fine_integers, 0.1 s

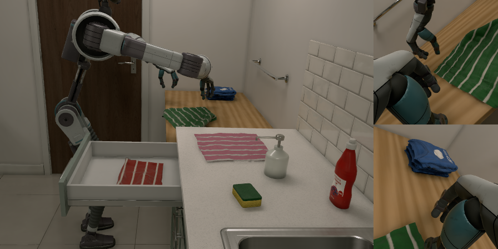R 760 180 900, 4 2 -100, 77 64 4, 42, tips 21 27 153, 30 89 154, 6 89 154. L 517 296 948, 10 -4 -99, -91 40 -11, 45, tips 21 -25 153, 30 -90 155, 6 -91 154. Base. Camera 31 -2035 1503, 25 91 -33, 97 -25 5
76010,17986,90021,13210,28214,476,4200,2136,2650,15329,3006,8886,15449,566,8895,15447,51748,29633,94829,-16872,25703,-1405,4524,2144,-2499,15310,2995,-9033,15478,585,-9092,15436,0,0,0

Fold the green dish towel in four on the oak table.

75893,18029,89321,10996,29267,489,4144,2144,2660,15330,3003,8890,15446,568,8853,15431,51746,29662,94801,-16875,25706,-1406,4544,2153,-2502,15311,2998,-9039,15481,589,-9112,15431,3,1,1
